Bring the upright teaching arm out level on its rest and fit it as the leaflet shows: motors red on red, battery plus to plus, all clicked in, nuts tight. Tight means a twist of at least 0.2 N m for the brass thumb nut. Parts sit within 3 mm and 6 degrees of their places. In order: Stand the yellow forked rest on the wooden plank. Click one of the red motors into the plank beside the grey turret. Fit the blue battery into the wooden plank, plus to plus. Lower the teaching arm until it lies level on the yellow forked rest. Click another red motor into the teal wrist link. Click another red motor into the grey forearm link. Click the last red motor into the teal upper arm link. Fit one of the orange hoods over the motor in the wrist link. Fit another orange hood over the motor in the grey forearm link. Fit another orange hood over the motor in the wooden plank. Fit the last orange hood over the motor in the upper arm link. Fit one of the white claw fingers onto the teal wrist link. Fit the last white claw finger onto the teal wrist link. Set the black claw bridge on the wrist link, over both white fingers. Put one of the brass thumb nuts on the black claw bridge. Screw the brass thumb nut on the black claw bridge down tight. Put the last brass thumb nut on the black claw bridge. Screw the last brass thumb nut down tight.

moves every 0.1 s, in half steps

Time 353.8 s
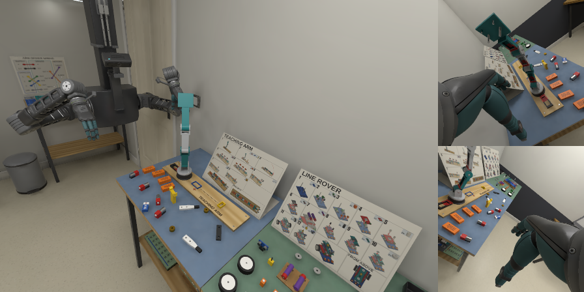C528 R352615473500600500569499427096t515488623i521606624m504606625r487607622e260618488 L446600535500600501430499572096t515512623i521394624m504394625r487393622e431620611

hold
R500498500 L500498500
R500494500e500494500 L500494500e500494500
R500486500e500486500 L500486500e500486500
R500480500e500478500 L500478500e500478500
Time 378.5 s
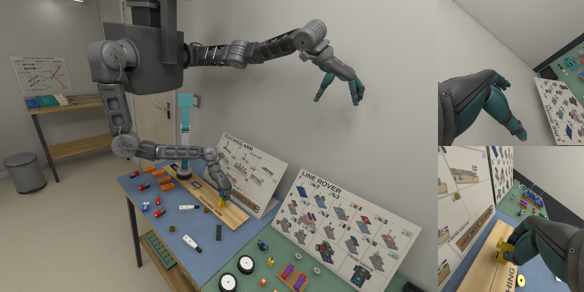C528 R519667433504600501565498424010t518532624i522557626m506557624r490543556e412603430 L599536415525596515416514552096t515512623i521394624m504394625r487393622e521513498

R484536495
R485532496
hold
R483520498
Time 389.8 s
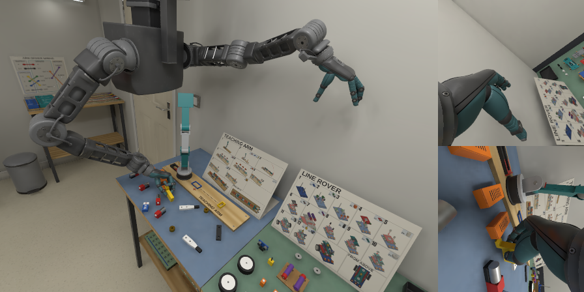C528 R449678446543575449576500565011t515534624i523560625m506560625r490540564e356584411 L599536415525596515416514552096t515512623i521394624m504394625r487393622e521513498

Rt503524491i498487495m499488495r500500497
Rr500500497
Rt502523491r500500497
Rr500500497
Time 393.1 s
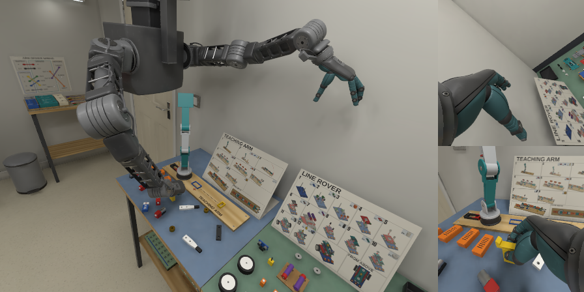C528 R457671440468584545578497562011t515534624i524560625m506560625r490542556e429553375 L599536415525596515416514552096t515512623i521394624m504394625r487393622e521513498

R502520499508500507500e505524514
R500514500e498516507
R499506498500500500500e496508501
Re497504500
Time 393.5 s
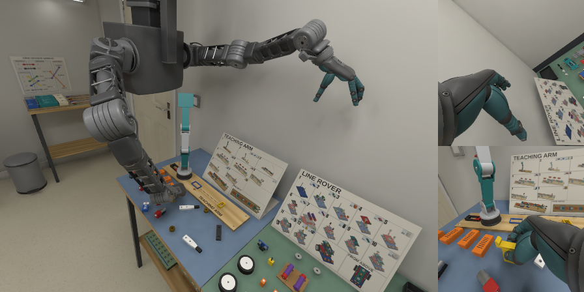C528 R457673440465581548578497562011t516534624i524560625m506559625r490542556e429556377 L599536415525596515416514552096t515512623i521394624m504394625r487393622e522513498

hold
Rt501520493i498489497m499490496r500501500
Rt500508498i499495499m500496499
R500502500t500499500i500501500m500501500r500499500
Rt500497500i500503500m500503500r500499500
Rt500496500i500505500m500505500
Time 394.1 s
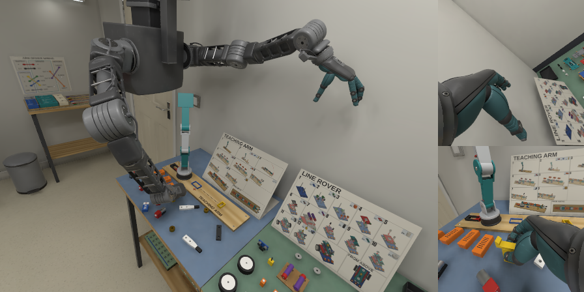C528 R457673440465581548578497562015t516532624i524562626m506561625r490542556e429556377 L599536415525596515416514552096t515512623i521394624m504394625r487393622e521513498

Rt500492500i500509500m500509500r500499504
Ri500507500m500507500r500499505
R498496501488500491500t499496500i500504500r500499505
R496492505476500481500r500499506
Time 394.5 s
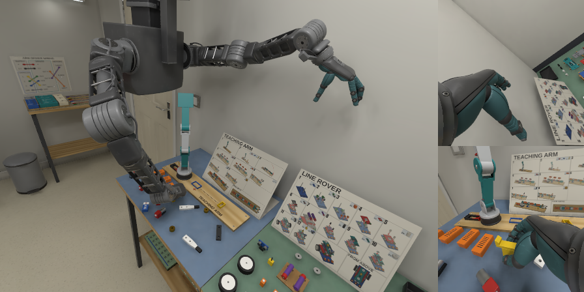C528 R457673440467583545578497562030t516525624i524570626m506569625r490541561e428555376 L599536415525596515416514552096t515512623i521394624m504394625r487393622e521513498

R494488505466500475500
R493488508465500474500
R494488509465500474500r500500502
R494490509466500475500
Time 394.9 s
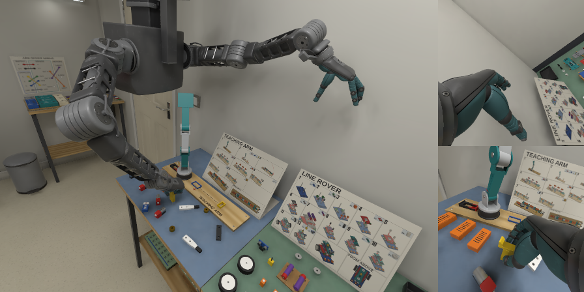C528 R457672440483596524578498563030t515525624i524570626m506570625r490540565e415554371 L599536415525596515416514552096t515512623i521394624m504394625r487393622e521513498

R495490506463500475500
R496490505465500474500e426528506
R497494502477500483500e452520506
R501498502490500493500
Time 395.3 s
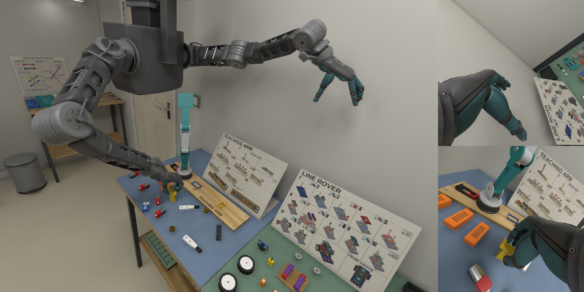C528 R456670441499600502578500563030t515525624i524570626m506570625r490540566e401558372 L599536415525596515416514552096t515512623i521394624m504394625r487393622e522513498

R502500499
hold
hold
hold
Rt500504500i500494500m500495500
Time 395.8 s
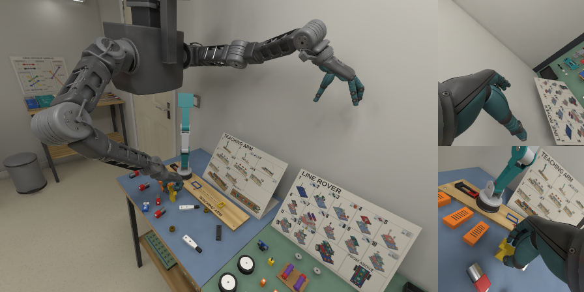C528 R457670440499600500578500563030t515525624i524569626m506570625r490540566e401559372 L599536415525596515416514552096t515512623i521394624m504394625r487393622e521513498

hold
Rt500504500i500494500m500495500
Rt500504500i500494500m500495500
Rt500504500i500494500m500495500
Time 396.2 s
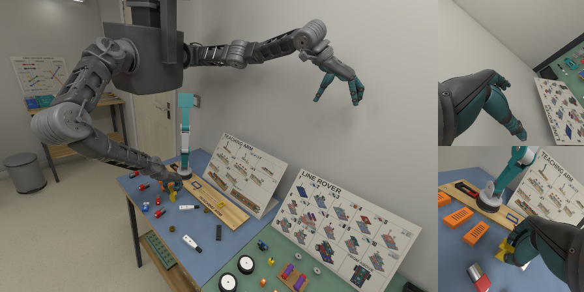C528 R456670440499600500578500563017t515530624i524561626m506562625r490540566e401559372 L599536415525596515416514552096t515512623i521394624m504394625r487393622e521513498

Rt500504500i500494500m500495500
Rt500501500i500497499m500495500
Rt500499500i500499499m500495500
Rt501509497i499494498m500497498r500500499
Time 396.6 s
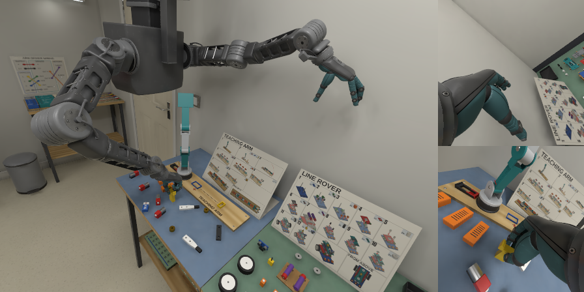C528 R456670441499600500578500563014t515529625i524558625m506558626r490540566e401559372 L599536415525596515416514552096t515512623i521394624m504394625r487393622e521513498

Rt502520494i498491497m500495496r500500497
Rt503528489i497487495m500491494
Rt503526490i497486495m499490495r500500497
R500492500t503524491m499489495r500500497
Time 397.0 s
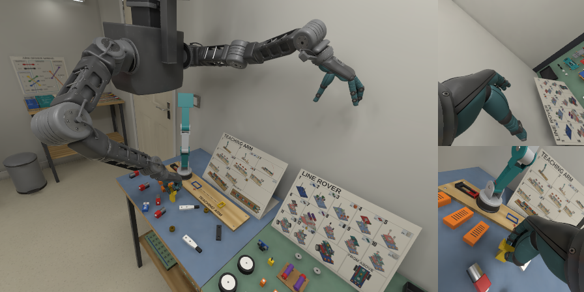C528 R456670440499600500578500563011t515533624i524558626m507559625r490540563e401559372 L599536415525596515416514552096t515512623i521394624m504394625r487393622e521513498

R500476500r500500497
R513460498500508500500r500500497
R541454494499528498500
R570460492500546500500r500501497
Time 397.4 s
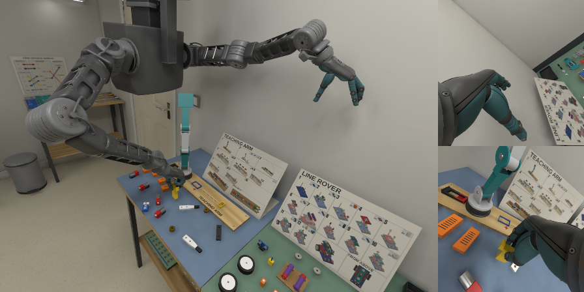C528 R460663440500600500582500557011t514533624i524557626m506559625r490540559e400556370 L599536415525596515416514552096t515512623i521394624m504394625r487393622e521513498

R586476490500560500500
R597486489500566500500e526542521
R600492490500568500500r500501499e541548527
R603492487499568498500e550550533
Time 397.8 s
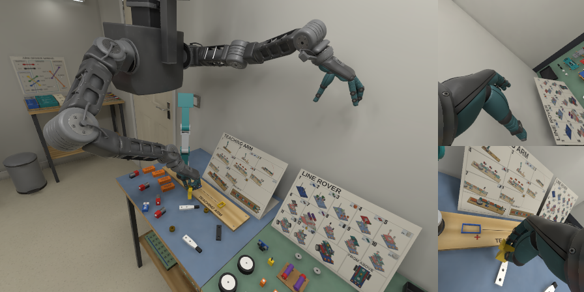C528 R481659437499600501600500509011t514533624i524557626m506559625r490541557e404564374 L599536415525596515416514552096t515512623i521394624m504394625r487393622e521513498

R600492490499570498500e555550539
R600492490499570498500r500501499e562550546
R602492488497568500500e569548551
R599492488498568501500e573546557
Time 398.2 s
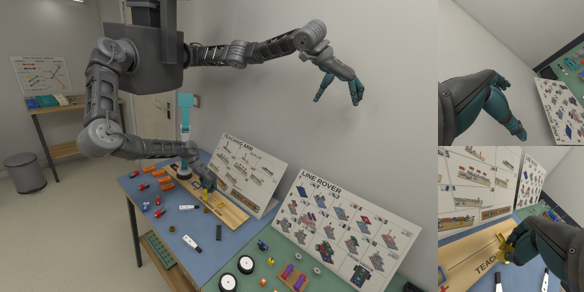C528 R502657435500600501592500461011t514533624i524557626m506559625r490543556e416573383 L599536415525596515416514552096t515512623i521394624m504394625r487393622e521513498

R597490489498566501500e577540565
R587496492499558498500e571532564
R562508496499542498500
R535514496497524500500
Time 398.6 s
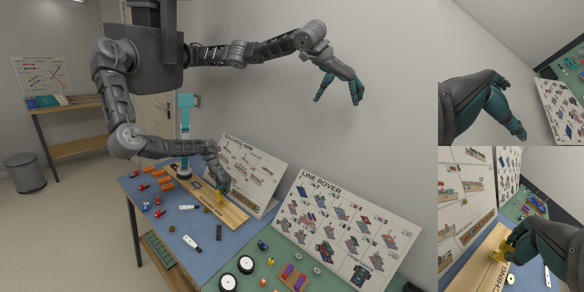C528 R517658433500600501572500430011t514533624i524557626m506559625r490543556e430580395 L599536415525596515416514552096t515512623i521394624m504394625r487393622e521513498

R513510498498510501500
hold
hold
R502506499504506492500
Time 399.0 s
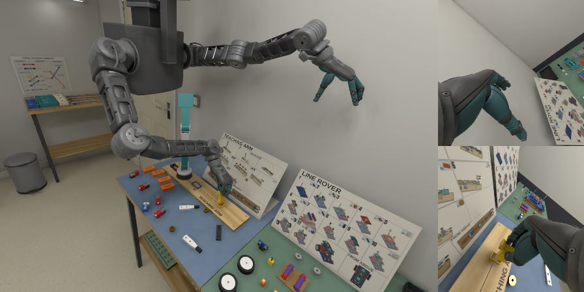C528 R518658433501600501570500428011t514533624i524557626m506559625r490543556e432581397 L599536415525596515416514552096t515512623i521394624m504394625r487393622e521513498

R503514498506512488500t505524491i497486494m499490496
R502520499504512489500
R503518500
hold
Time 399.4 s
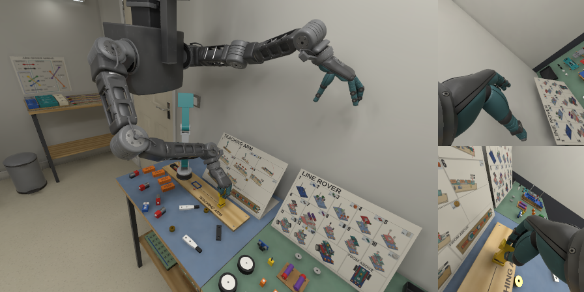C528 R519662433507600503565498424011t515532624i523558626m506558625r490543556e430583399 L599536415525596515416514552096t515512623i521394624m504394625r487393622e521513498

hold
hold
R499502498500496500500
R499504498500494500500
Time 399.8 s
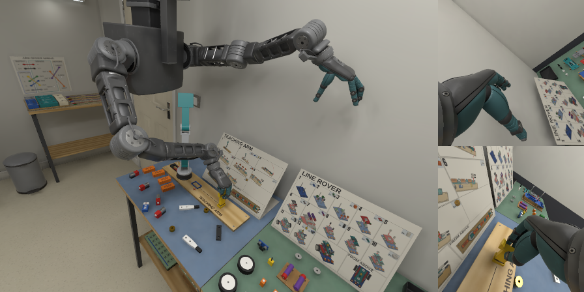C528 R519662433507600503566498425011t515532624i523558626m505558625r490543556e430583399 L599536415525596515416514552096t515512623i521394624m504394625r487393622e521513498

R499508498498494501500
R500514503
R500518503501498502500
R497522500t503524491i498485494m500491496
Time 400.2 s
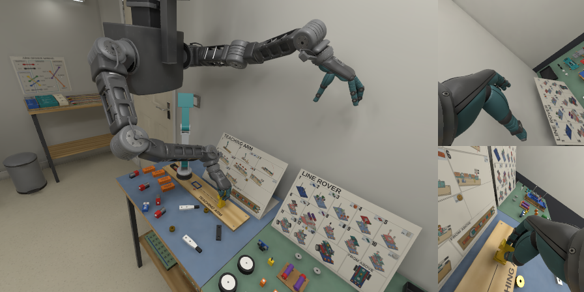C528 R519665433506600503568499427011t515532624i523557626m506558625r490543556e430584400 L599536415525596515416514552096t515512623i521394624m504394625r487393622e521513498

R496522498
R494522502
R488528501500500500500e501504504
R484534502
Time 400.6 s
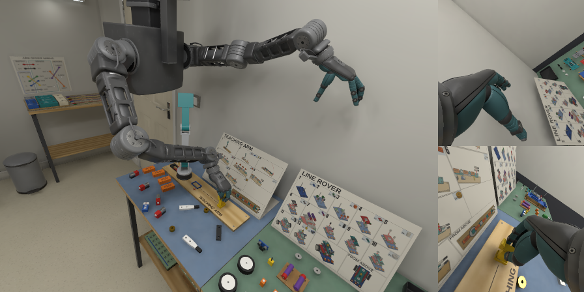C528 R519667433507600504568498427010t515532624i524557625m506558624r490543556e430584400 L599536415525596515416514552096t515512623i521394624m504394625r487393622e521513498

Ri497487495m500490495
hold
R487526502
hold
R487524502
R490516503
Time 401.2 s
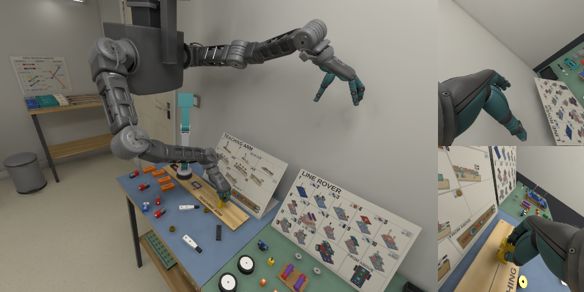C528 R519668433507600503568498427010t515532624i523557625m507558624r490543556e430584400 L599536415525596515416514552096t515512623i521394624m504394625r487393622e521513498

R492508503
R497500502
R500494503
R501492502
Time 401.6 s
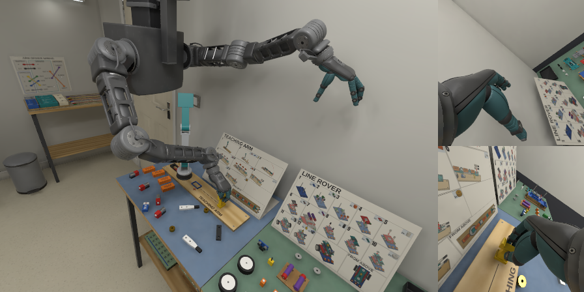C528 R519667433506600503568498427011t515533624i523558626m507558624r490543556e430584400 L599536415525596515416514552096t515512623i521394624m504394625r487393622e521513498

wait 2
R501496502t501513496i499493497m499494497
R501500502t500501500i500499500m500499500
R501502502t500498500i500502500m500502500
R498500501t500496500i500504500m500504500
R498484501t500491499i500513499m500511500r500499502
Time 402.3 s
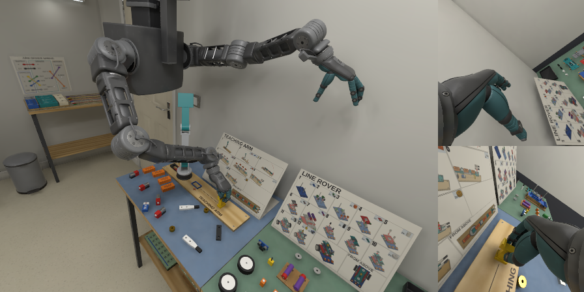C528 R519667433506600503568498427015t515530624i524559626m507560625r490543556e430584400 L599536415525596515416514552096t515512623i521394624m504394625r487393622e521513498

R494466499500498500500t500491500i500513499m500511500r500499505
R475448497498490501500t500495500i500508500m500507501r500497506e480476460
R445444494498480501500r500498506e458468441
R412464494500466503500t500501500i500499500m499500500r500499505e434464432
